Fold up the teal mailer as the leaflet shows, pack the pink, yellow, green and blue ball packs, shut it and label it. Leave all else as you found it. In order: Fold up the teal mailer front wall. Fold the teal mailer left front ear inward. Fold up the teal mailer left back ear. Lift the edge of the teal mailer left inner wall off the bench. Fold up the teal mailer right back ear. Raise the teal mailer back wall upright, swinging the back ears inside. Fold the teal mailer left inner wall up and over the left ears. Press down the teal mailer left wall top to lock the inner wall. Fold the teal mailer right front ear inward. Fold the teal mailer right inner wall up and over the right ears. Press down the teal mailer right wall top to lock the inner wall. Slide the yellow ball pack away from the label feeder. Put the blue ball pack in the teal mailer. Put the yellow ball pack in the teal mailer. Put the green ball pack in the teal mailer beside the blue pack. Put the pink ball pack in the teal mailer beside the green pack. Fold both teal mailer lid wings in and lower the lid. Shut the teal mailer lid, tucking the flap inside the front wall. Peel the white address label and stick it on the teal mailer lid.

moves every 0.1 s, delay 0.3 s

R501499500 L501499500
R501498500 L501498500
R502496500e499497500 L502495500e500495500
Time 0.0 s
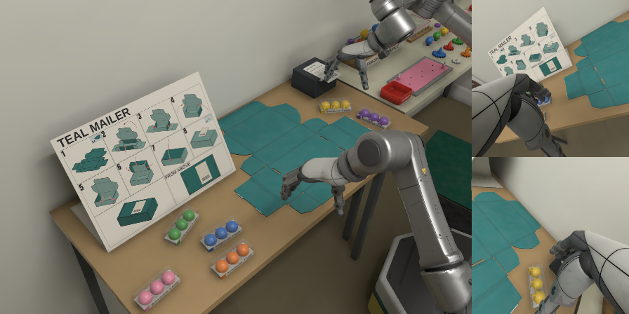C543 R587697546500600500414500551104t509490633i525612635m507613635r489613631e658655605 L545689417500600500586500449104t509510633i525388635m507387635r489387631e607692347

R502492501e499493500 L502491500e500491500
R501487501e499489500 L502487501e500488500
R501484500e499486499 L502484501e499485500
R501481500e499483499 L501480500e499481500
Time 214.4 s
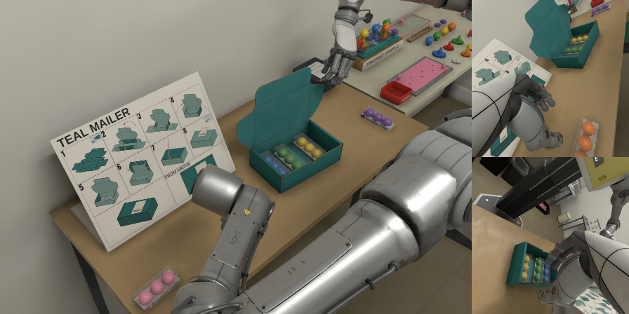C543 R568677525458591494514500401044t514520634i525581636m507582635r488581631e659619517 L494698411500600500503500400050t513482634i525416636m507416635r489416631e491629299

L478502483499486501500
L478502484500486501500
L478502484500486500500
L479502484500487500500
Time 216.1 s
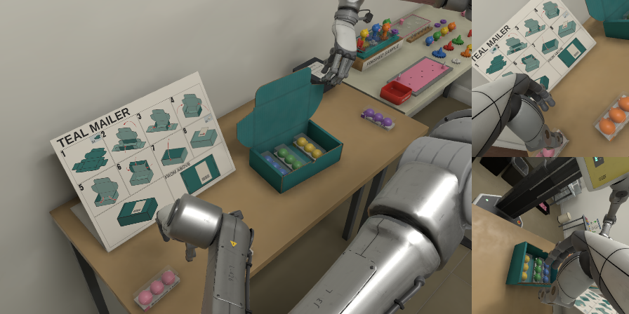C543 R568677525458591494514500401044t514520634i525581636m507582635r488581631e659619517 L473701396499600500547500412050t513482634i525416636m507416635r489416631e501632288

L478502483500486501500
L478502483500485500500
L479501485500486500500
L488501490500492501500
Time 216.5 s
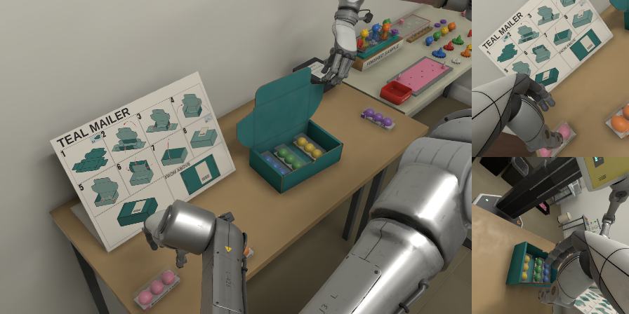C543 R568677525458591494514500401044t514520634i525581636m507582635r488581631e659619517 L466701391500600500559500419050t513482634i525416636m507416635r489416631e504634286

hold
hold
L502498500
hold
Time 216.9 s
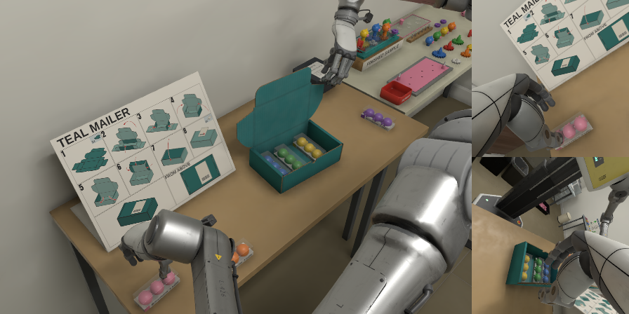C543 R568677525458591494514500401044t514520634i525581636m507582635r488581631e659619517 L457703385500600500573500432050t513482634i525416636m507416635r489416631e506638285

hold
L501511500
L501523500
L501527500
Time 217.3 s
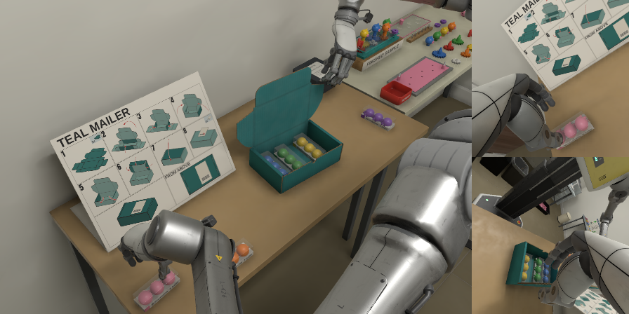C543 R568677525458591494514500401044t514520634i525581636m507582635r488581631e659619517 L457703385499600500573501432050t513482634i525416636m507416635r489416631e507638285

L501526500
L501521500
L502514500
L502511500
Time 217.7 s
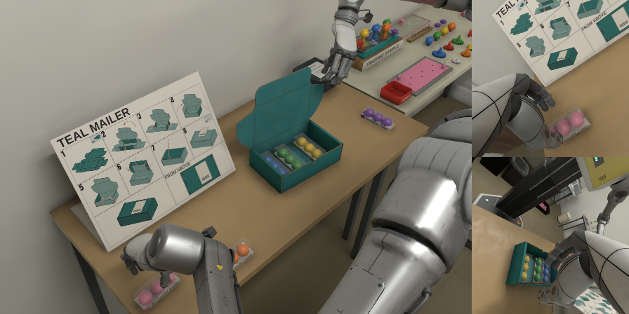C543 R568677525458591494514500401044t514520634i525581636m507582635r488581631e659619517 L457713385499600500573500432050t513482634i525416636m507416635r489416631e508644286

L501511499
L501506499
hold
hold
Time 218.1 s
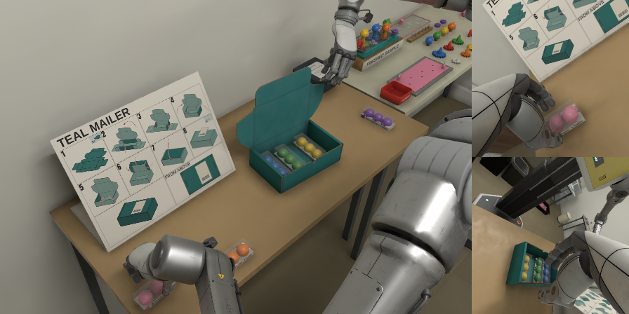C543 R568677525458591494514500401044t514520634i525581636m507582635r488581631e659619517 L457720385499600500573500432050t513482634i525416636m507416635r489416631e511650288

Lt501496500i500502500m500501500r500502500
Lt501493500i500505500m500505500r500505500
Li500505500r500505500
Lt501495500i500506500m500505500r500505500
Lt501496500i500506500m500505500r500505500
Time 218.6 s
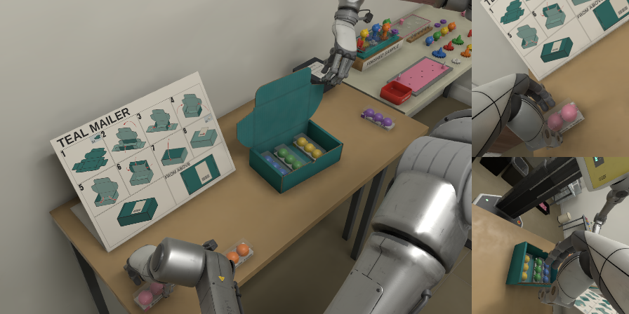C543 R568677525458591494514500401044t514520634i525581636m507582635r488581631e659619517 L457721385499600500573501432047t514480634i525417636m507417635r489417631e511652288

Lt501496500i500506500m500505500r500505500
Lt500500499i500501500m500505500r500505500
Lt500498499i499502499m499500500r500505500
Lt501492499i499504499r500501500
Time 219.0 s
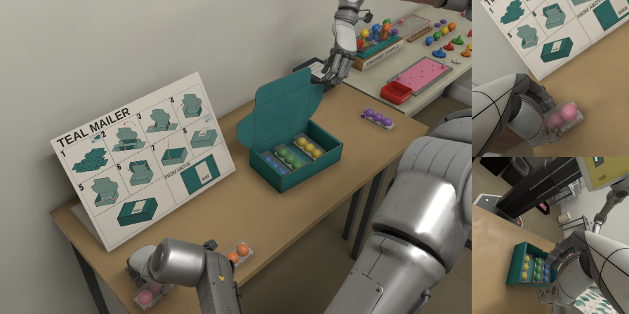C543 R568677525458591494514500401044t514520634i525581636m507582635r488581631e659619517 L457721385499600500573501432034t514474635i525424636m507424635r489424631e511652288

Lt501487498i499506499m500500499r500501500
Lt501486497i500507499m501503499
Lt501487497
L501498500t501488497i499508498m500503499r500503499
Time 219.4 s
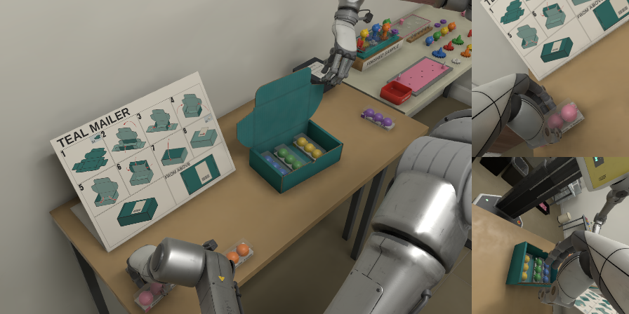C543 R568677525458591494514500401044t514520634i525581636m507582635r488581631e659619517 L457721385499600500573501432033t515474634i525425635m506425635r488426632e511651288

L501491500t501488497
L501482500t501488497
L502470499t501488497
L502460499t501488498
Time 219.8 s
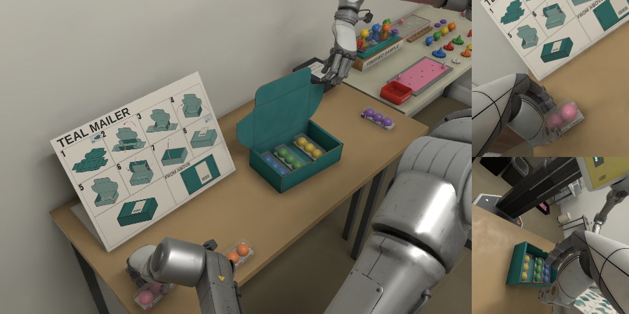C543 R568677525458591494514500401044t514520634i525581636m507582635r488581631e659619517 L457719385499600500573501432031t515473634i525426635m507425635r488426632e511651288

L502455500t501488498
L501458500t501488498
L501474500t501488497
L501491500t501488497m500502500e494490502
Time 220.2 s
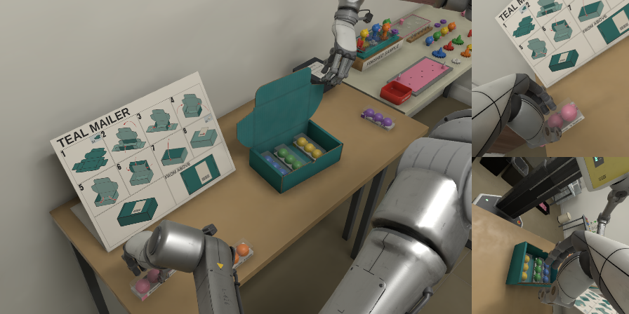C543 R568677525458591494514500401044t514520634i525581636m507582635r488581631e659619517 L457706385499600500573501432031t515473634i525426635m506425635r488427632e508643286

Lt501488497
Lt501488498
L504499501500502500500t501488497
L515498509500508500500t501488497
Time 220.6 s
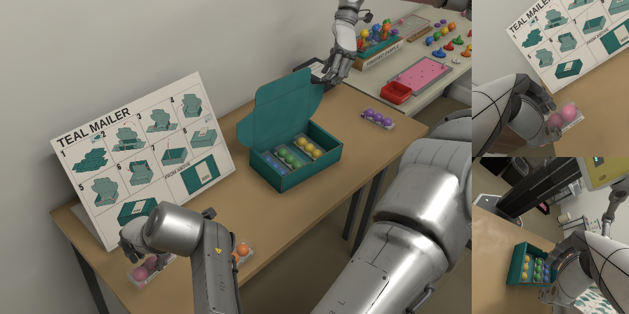C543 R568677525458591494514500401044t514520634i525581636m507582635r488581631e659619517 L457697385499600500573500432031t515473634i525426635m506425635r488427632e505634284

L526498517500515500500t501488497
L531497521500518500500t501488497
L533497522500518500500t501488497
L533498522500518500500t501488497
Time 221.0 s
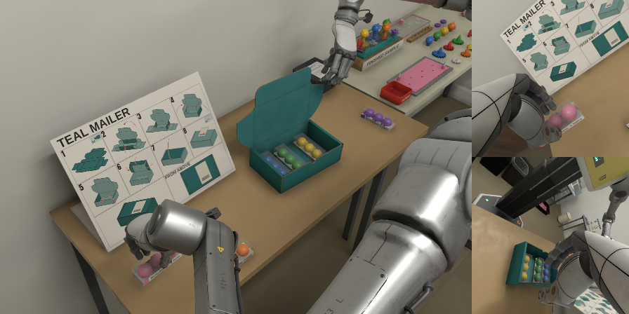C543 R568677525458591494514500401044t514520634i525581636m507582635r488581631e659619517 L461697388499600500567500426031t515473634i525426635m506426635r488427632e505633284

L532498522500519499500t501488497
L532497521500519499500t501488498
L532497521500518499500t500488498
L531497521500518500500t500488497
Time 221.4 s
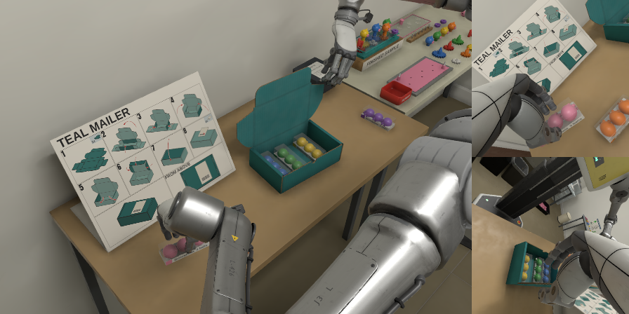C543 R568677525458591494514500401044t514520634i525581636m507582635r488581631e659619517 L475697398499600499544500410031t515473634i525426635m506426635r488427632e500630288

L532497522501519500500t501488497
L532497521500519499500t500488497
L532497522500519499500t500488497
L532498522500519499500t500488497
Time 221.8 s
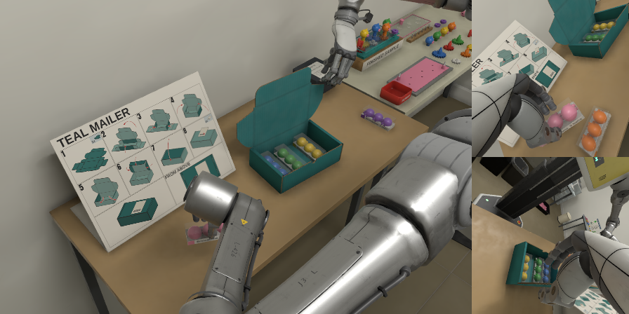C543 R568677525458591494514500401044t514520634i525581636m507582635r488581631e659619517 L488696407498600499517500401031t515473634i525426635m506426635r488427632e494628295

L532498522500518499500t500488497
L532497522501518499500t500488498i500507499
L532497521501519499500t500488498
L532497521500519500500t500488497
